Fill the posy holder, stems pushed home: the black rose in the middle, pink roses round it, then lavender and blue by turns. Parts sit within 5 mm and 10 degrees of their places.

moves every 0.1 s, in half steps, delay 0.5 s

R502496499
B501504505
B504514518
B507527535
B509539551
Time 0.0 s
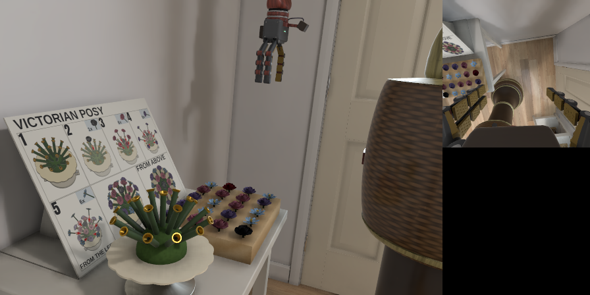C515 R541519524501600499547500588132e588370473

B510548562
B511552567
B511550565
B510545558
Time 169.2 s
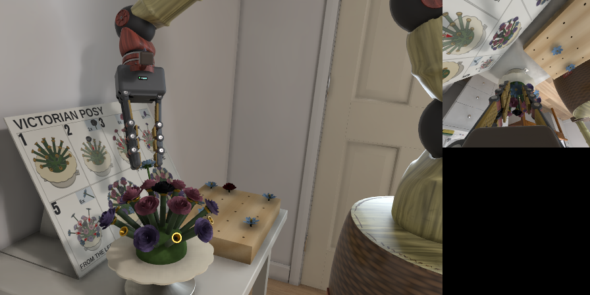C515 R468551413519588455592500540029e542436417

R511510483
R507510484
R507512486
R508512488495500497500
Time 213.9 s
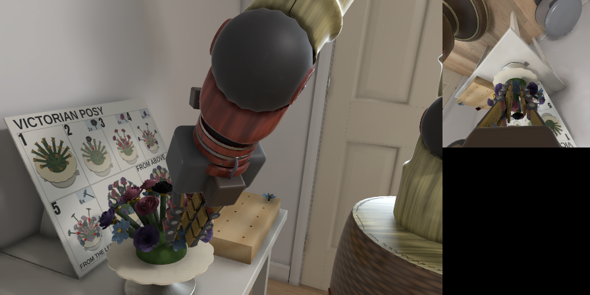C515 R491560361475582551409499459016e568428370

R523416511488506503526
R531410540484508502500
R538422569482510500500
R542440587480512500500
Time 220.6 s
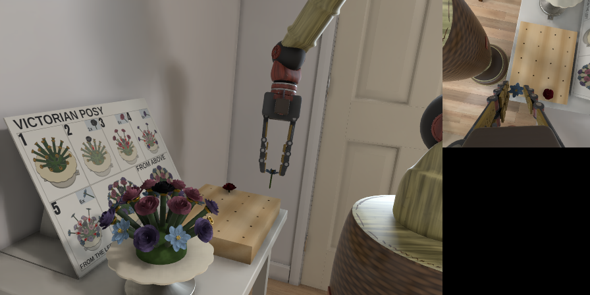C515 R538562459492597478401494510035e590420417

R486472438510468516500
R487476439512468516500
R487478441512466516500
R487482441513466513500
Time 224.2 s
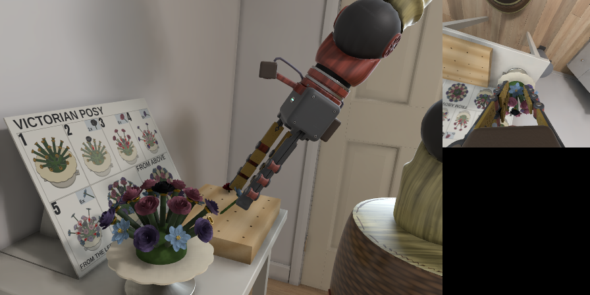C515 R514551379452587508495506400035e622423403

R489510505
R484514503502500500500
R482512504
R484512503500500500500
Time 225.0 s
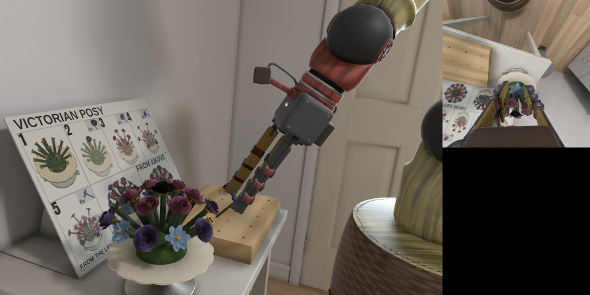C515 R511554380453588509495507400035e616423401

R493512504501500512500
hold
R498500502501500504500
hold
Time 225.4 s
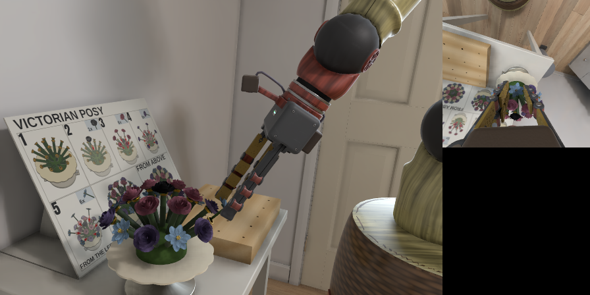C515 R508557380451587509495507400035e614426400

hold
R502496502500500500510
R502496502500500500506
hold
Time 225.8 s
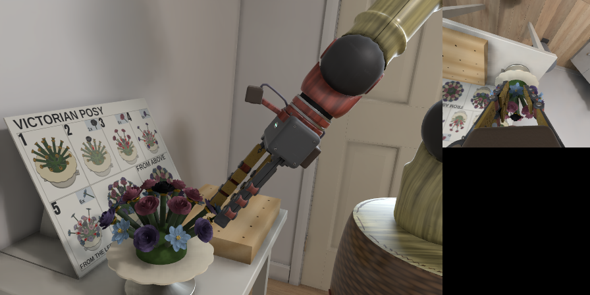C515 R506560380445583509494507400035e616431401

hold
hold
hold
hold
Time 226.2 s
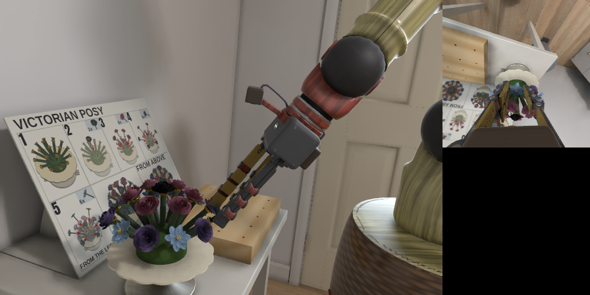C515 R506560380445583509494507400035e616431401

R509492502
R515488501
R515488501
R513490501
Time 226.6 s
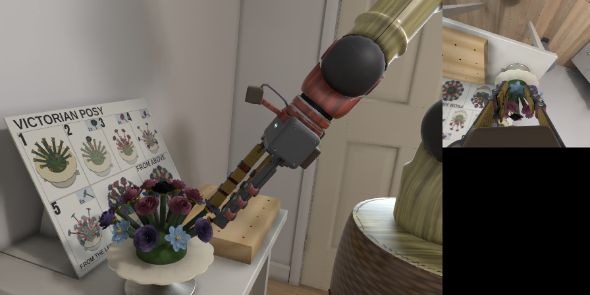C515 R506560380445583509494507400041e616431401

R508492500
hold
hold
R502498502500500500475
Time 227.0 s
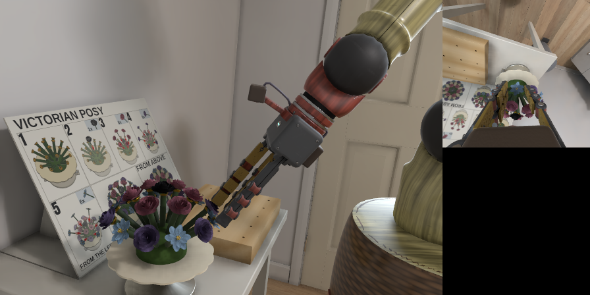C515 R508558380445583509494507400041e619431402

hold
R502496502
hold
hold
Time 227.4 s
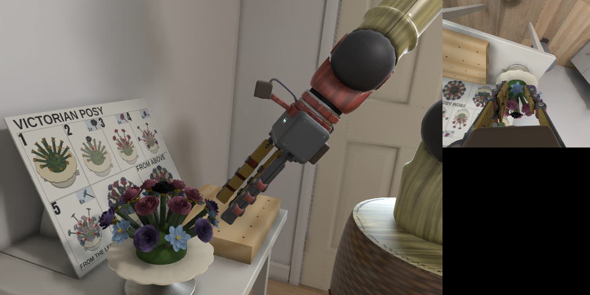C515 R509558380445583509494507400041e619430402

hold
hold
hold
R500498502
R495502503
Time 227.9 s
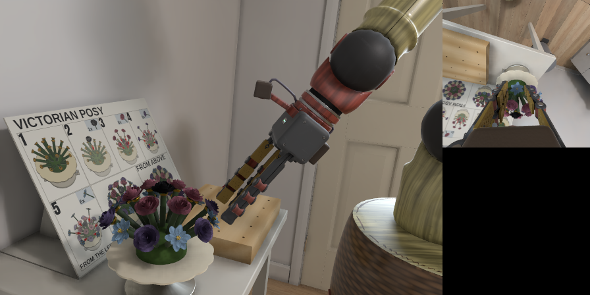C515 R509558380445583509494507400035e620430402

R488508503
R486510503
R487508505
R491506504
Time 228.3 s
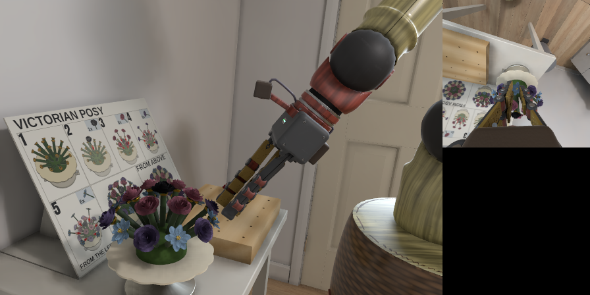C515 R509558380445583509494507400016e620430402

R495504503
hold
hold
R500488502
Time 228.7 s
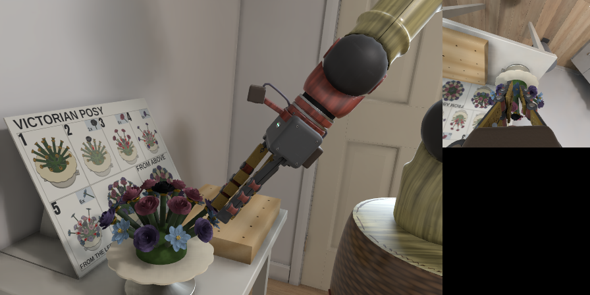C515 R506560380445583509494507400016e616431401

R506470501500502500500
R512446499495506497500e534482515
R516432498490512494540
R508434498486520491540
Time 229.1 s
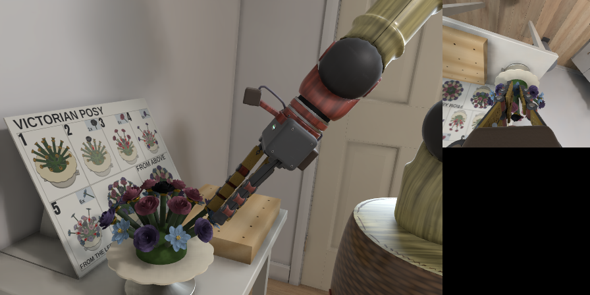C515 R506560380445583509494507400016e615431400

R497452497483528487540
R487460497480532486540
R487462497480532486540
R487464497480532486540
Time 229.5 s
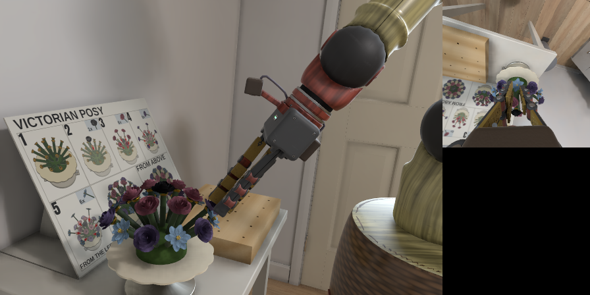C515 R507553380446584509491505401016e621427403

R485466495482534485540
R481470496484534485540
R480472494484534485540
R480472494487534487540
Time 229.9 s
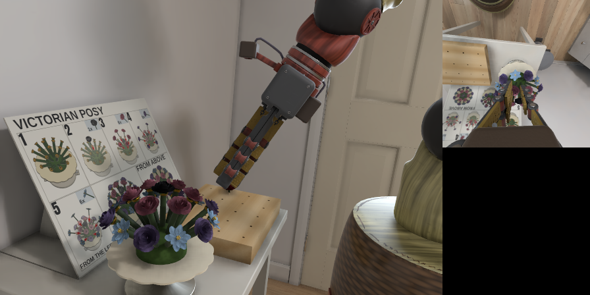C515 R506543379455589508471494404026e618422401

R478472495487534487540
R476474495489534486540
R476478495488534484540
R474478493491534486540
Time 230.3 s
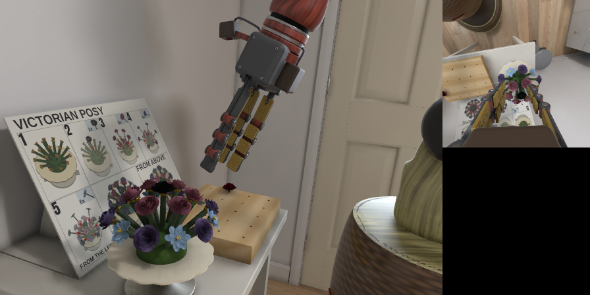C515 R502537378467594506448487416060e611419398

R472478492491534486500
R471482490493536485500
R469484490493536485500
R469492490495532487500
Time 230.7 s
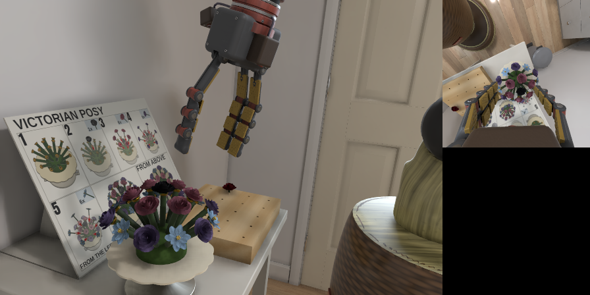C515 R497532376478598504427487433096e602418396

R472500492495528489500
R480504494498520490500
R492504500499512494500
R500502502
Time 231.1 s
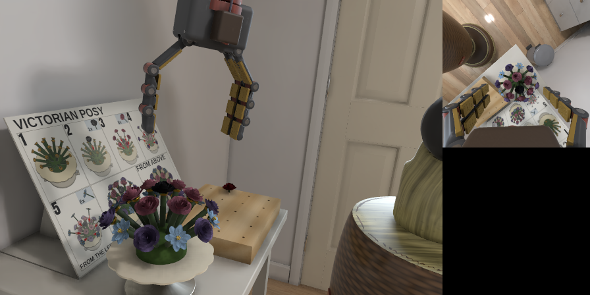C515 R490528374491600502410493456130e590418393

R502498502
hold
hold
hold
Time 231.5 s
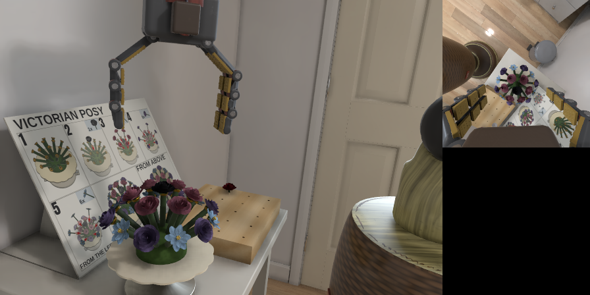C515 R484528372500600501404500473132e580420392

hold
hold
hold
hold
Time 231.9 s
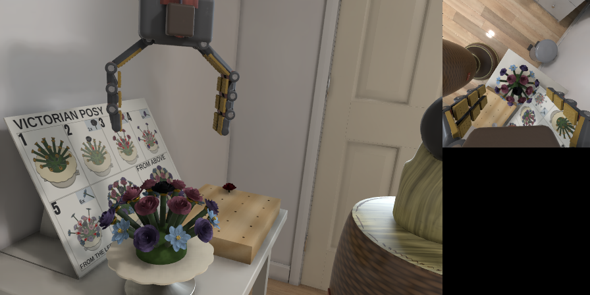C515 R484529372500600501403500474132e580420391

hold
hold
hold
hold
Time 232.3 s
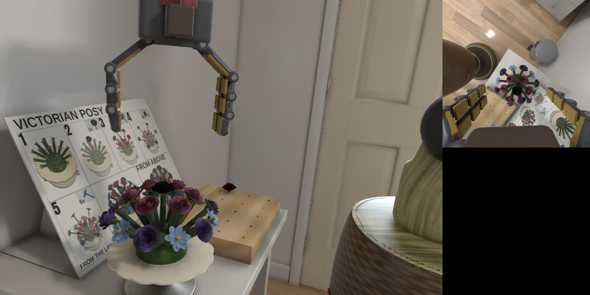C515 R484529372500600501403500474132e580420391

hold
hold
hold
hold
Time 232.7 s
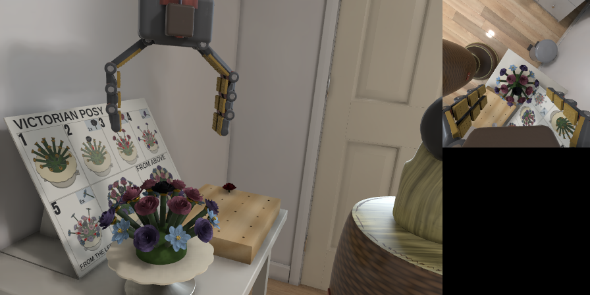C515 R484529372500600501403500474132e580420391

done
